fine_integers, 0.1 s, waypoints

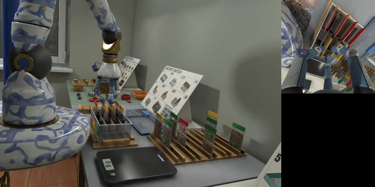R 286 221 149, 0 1 -100, 96 27 0, 22, tips 0 -19 147, 16 9 147, -16 9 147. Base. Camera 316 -609 367, 11 97 -21, 99 -10 9
28585,22123,14907,-18999,-25002,-88,2172,0,-1916,14675,1638,948,14671,-1604,921,14661,0,0,0

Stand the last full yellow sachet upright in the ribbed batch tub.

30779,21732,16449,-18952,-24993,-107,2185,0,-1836,14663,1568,918,14669,-1612,920,14651,25,-22,0
